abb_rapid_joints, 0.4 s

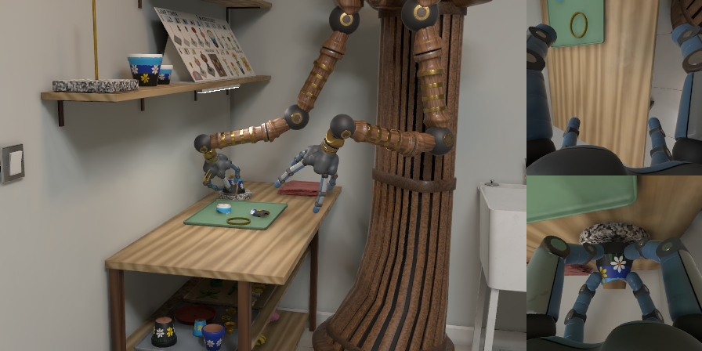R joints 24 20 2 59 -38 -100 73, 463 -606 877, -55 -39 -74, 0 -88 47, 54, tips 0 -34 177, 34 0 176, 4 39 178, -39 -4 178. L joints -34 -15 37 117 46 -94 7, 476 145 1012, 14 -60 -79, -99 -5 -13, 195, tips 0 110 179, 110 0 179, 0 -110 179, -110 0 179. Torso joints 632. Base. Camera 1568 2061 1459, -43 -88 -18, -90 43 1
T_ROB_R: MoveAbsJ [24.1,20.3,2.2,59.3,-37.6,-100.4,72.7], vmax, fine, tool0;
T_ROB_R: g_MoveTo 53.8;
T_ROB_R: Set_thumb [0.0,-34.3,176.8];
T_ROB_R: Set_index [33.7,-0.1,176.3];
T_ROB_R: Set_middle [3.7,39.1,178.5];
T_ROB_R: Set_ring [-38.8,-3.9,178.5];
T_ROB_L: MoveAbsJ [-33.8,-15.1,37.0,117.3,46.1,-93.8,6.8], vmax, fine, tool0;
T_ROB_L: g_MoveTo 195.4;
T_ROB_L: Set_thumb [0.0,109.8,178.8];
T_ROB_L: Set_index [109.8,0.0,178.8];
T_ROB_L: Set_middle [0.0,-109.9,178.8];
T_ROB_L: Set_ring [-109.8,0.0,178.8];
Set_torso [631.9];
Set_base [0.0,0.0,0.0];

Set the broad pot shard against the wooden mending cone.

T_ROB_R: MoveAbsJ [25.1,19.5,2.4,59.5,-38.0,-99.0,72.0], vmax, fine, tool0;
T_ROB_R: g_MoveTo 38.9;
T_ROB_R: Set_thumb [0.0,-34.2,176.8];
T_ROB_R: Set_index [34.0,-0.1,175.8];
T_ROB_R: Set_middle [0.2,33.2,176.6];
T_ROB_R: Set_ring [-32.9,-0.5,176.6];
Set_base [-0.1,-0.1,0.0];
